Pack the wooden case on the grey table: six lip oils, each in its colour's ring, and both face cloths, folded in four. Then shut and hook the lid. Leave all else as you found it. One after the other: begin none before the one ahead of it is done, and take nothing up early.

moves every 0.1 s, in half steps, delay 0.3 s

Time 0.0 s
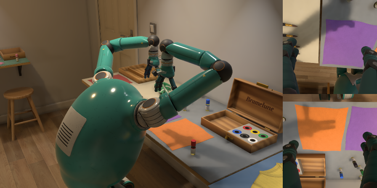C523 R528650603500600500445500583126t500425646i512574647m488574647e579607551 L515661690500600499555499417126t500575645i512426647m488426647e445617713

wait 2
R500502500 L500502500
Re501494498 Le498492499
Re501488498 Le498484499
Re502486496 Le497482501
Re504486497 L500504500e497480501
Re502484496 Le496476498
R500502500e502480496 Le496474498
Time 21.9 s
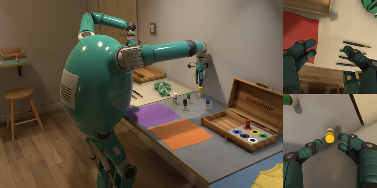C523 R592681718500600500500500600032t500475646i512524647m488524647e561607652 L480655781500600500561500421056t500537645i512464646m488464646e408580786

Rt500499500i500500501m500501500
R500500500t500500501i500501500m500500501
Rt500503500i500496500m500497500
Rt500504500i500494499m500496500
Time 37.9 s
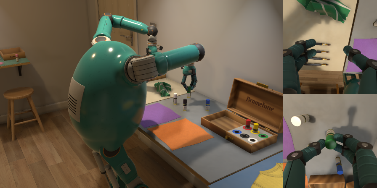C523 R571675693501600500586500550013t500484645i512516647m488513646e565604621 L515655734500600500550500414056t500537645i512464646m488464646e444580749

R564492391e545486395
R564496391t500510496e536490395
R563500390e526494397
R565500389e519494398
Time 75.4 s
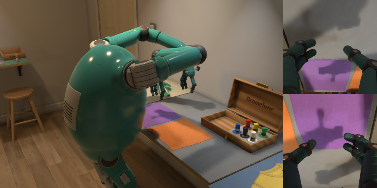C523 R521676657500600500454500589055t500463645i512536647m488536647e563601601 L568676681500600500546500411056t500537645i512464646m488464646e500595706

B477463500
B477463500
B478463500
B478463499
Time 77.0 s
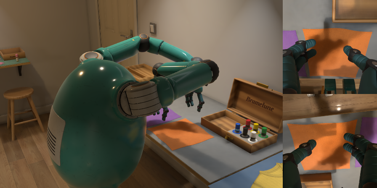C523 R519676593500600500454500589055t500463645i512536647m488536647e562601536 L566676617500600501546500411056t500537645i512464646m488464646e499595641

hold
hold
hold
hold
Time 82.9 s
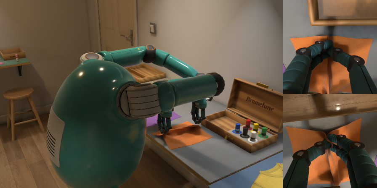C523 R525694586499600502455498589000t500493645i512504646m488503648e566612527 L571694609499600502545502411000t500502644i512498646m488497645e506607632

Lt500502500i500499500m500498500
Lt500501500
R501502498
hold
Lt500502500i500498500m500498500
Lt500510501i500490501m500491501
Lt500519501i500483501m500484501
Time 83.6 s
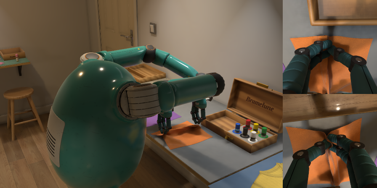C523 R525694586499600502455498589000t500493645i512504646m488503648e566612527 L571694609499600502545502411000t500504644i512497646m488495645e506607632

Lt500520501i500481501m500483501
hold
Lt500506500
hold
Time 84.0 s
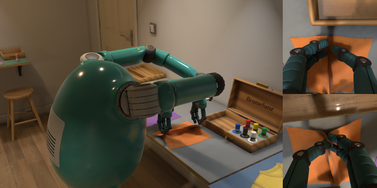C523 R525695586499600502455498589000t500493645i512504646m488503648e566612527 L571694609499600502545502411013t500516645i512486647m488485646e506607632

hold
L492498503t500504501i500495500m500495500
L477492507i500496500m500496500
L476490509498500499500
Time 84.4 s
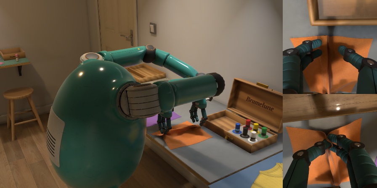C523 R525695586499600502455498589000t500493645i512504646m488503648e566612527 L571694609499600502545502411032t500525645i512476647m488476647e506607632

R497500501 L487496505
hold
hold
hold
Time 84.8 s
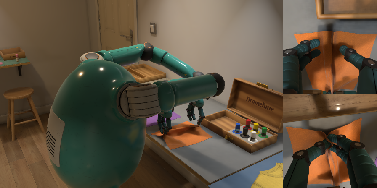C523 R525694586499600502455498589000t500493645i512504646m488503648e566612527 L567692611500600501545501411040t500529646i512472647m488472647e503605635

hold
L500516500
L500530500
L500534500
L502528501
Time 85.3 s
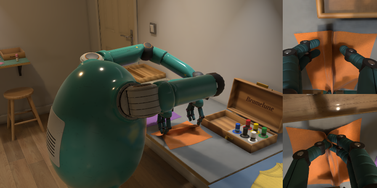C523 R525695586499600502455498589000t500493645i512504646m488503648e566612527 L567693610500600501545501411040t500529646i512472647m488472647e503605635

L500526500e506510492
L500520500
L500510500
hold
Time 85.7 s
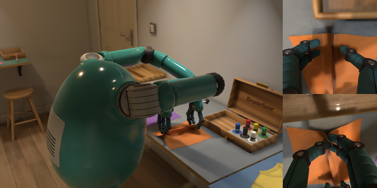C523 R525695586499600502455498589000t500493645i512504646m488503648e566612527 L567699610499600501545501411040t500529646i512472647m488472647e504609634

Lt500501500i500500499
hold
hold
Li500501500
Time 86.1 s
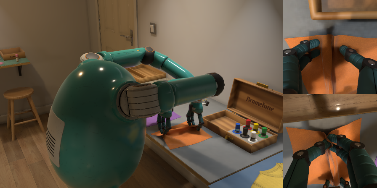C523 R525695586499600502455498589000t500493645i512504646m488503648e566612527 L567701610500600501545501411040t500529645i512472647m488472647e505610634

hold
L499502502
L500500500t500496500i500505500m500505500
L502500496
L503502495502500501500m500505500
L502502496t500495500i500505500m500505500
L502502496m500505500
L503502495t500496500i500504500m500505500
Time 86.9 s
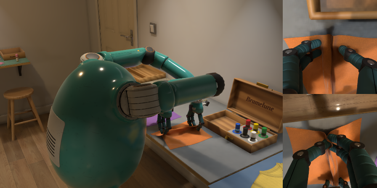C523 R525695586499600502455498589000t500493645i512504646m488503648e566612527 L567701610500600501545501411033t500526645i512476646m488476647e505610633

L503502495t500496500i500505500m500505500
L503500495502500501500t500496500m500505500
L503500495t500496500i500505500m500505500
L503502495502500501500t500496500i500505500m500505500
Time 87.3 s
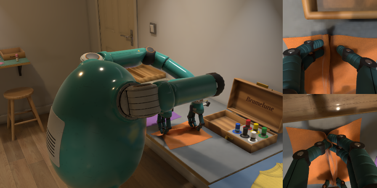C523 R525695586499600502455498589000t500493645i512504646m488503648e566612527 L568701609499600501545501411024t500522645i512480646m488481647e505610632

L503502495t500496500m500505500
L503500495502500501500t500496501i500505500m500505500
L503500495t500496501i500505500m500505500
L503502493504500502500t500496500i500505500m500505500
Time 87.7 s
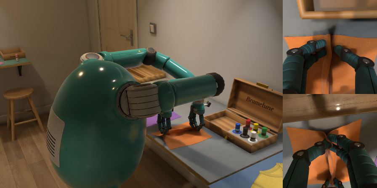C523 R525695586499600502455498589000t500493645i512504646m488503648e566612527 L568701607499600502545502411014t500517645i512485646m488487647e506610631

L503502495t500495500i500505500m500506500
Lt500495500i500505500m500506500
L500502500t500495500i500505500m500506499
Lt500495500i500505500m500506499
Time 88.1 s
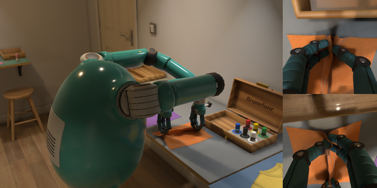C523 R525695586499600502455498589000t500493645i512504646m488503648e566612528 L569701606498600504545505411004t500512645i512490647m488492647e508610629

Lt500499499i500506499
Lt500497499i500502499m500502499
L499502502t500488494i500509495m500510495
L500496500t500478489i500515492m500516491
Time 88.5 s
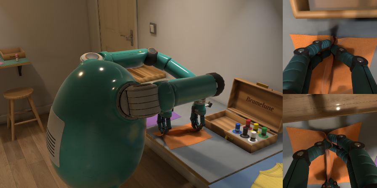C523 R525695586499600502455498589000t500493645i512504646m488503648e566612527 L569701606498600504545504411000t500510647i512494648m488496648e508610629

L500486500t500473484i500520489m500521488
L502474501
L502470501m500520489
L500472500
L500482500
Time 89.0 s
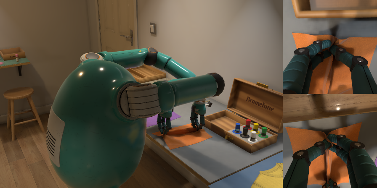C523 R525695586499600502455498589000t500493645i512504646m488503648e566612528 L569700606498600504545505411000t500508646i512495647m488497647e508609629

L500492500
hold
hold
hold
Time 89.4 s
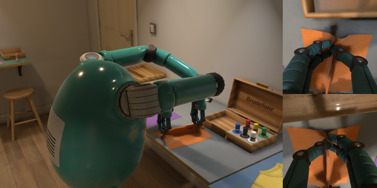C523 R525694586499600502455498589000t500493645i512504646m488503648e566612527 L569694606498600504545505411000t500508645i512495647m488498646e507606630

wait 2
R497480507 L495482511
R491458518 L487458523498500499500
R484434530498498499500e484458524 L481432535496498498500
R479420536e477450531 L475420544
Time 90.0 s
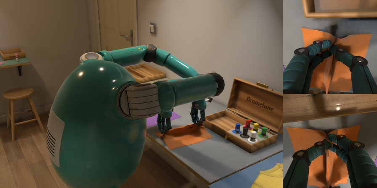C523 R525694586499600502455498589000t500493645i512504646m488503648e566612527 L569694606498600504545505411000t500508645i512495647m488498646e507605630

R478412538498498499500 L475412548498498499500
R481414535498496499500 L477414544496496498500
R489434519498496499500 L485434528496496500500
R499462497498498499500 L497462507496498500500
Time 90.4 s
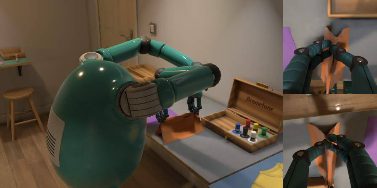C523 R521679593499600501454499589000t500493645i512504646m488503648e563604532 L565678614499600503546503411000t500508645i512495647m488498646e501597637

R517510468 L516510475
R530552446 L531552448
R536572437e540530453 L536572437
R534570437 L536570437e551538449
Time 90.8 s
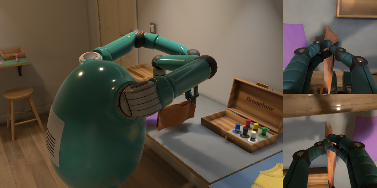C523 R520667595500600500452500588000t500493645i512504646m488503648e560597535 L562666619500600500548499412000t500508645i512495647m488498646e493589643

R532564436 L533566438
R532558438 L533558438
R532556438 L533556438
R533548438 L533548438501500498500
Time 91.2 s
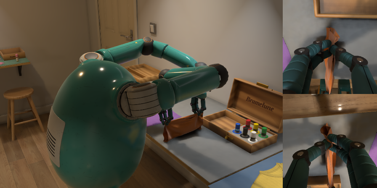C523 R527682581500600500452500588000t500493645i512503646m488503648e568602525 L570681605499600500548500412000t500508645i512495647m488498646e504597634

R533540438 L533538438
R532532438 L533532438
R532524438 L533524438
R533518440 L533518440501500498500
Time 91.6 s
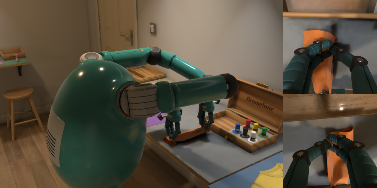C523 R535693568500600500452500588000t500493645i512503646m488503648e574608512 L577693591500600500548500412000t500508645i512495647m488498646e513607621

R529514447 L529514447
R521510459e507494461 L524512458
R511506476 L513506477
hold
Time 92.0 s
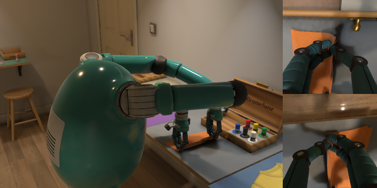C523 R542698554500600500452500588000t500493645i512503646m488503648e578610499 L585698578500600500548500412000t500508645i512495647m488498646e518614605

L502498501
hold
hold
hold
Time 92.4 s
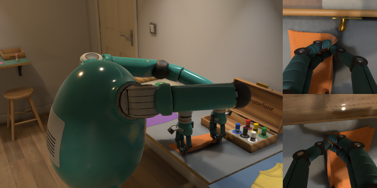C523 R544699550500600500452500588000t500493645i512503646m488503648e579609493 L587699574500600500548500412000t500508645i512495647m488498646e520618597

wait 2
Rt500524486m500478488 Lt500475485
Rt500516490i500489493m500486491 Lt500482490i500513493m500512493
Rt500502497i500502498m500501497 Lt500497497i500500498m500498498
Rt500491500i500511500m500511499 Lt500508500i500490500m500488500
Rt500489501i500513501m500513500 Lt500510500i500489500m500486500
Rt500488502i500513502m500513501 Lt500511501i500489501m500487501
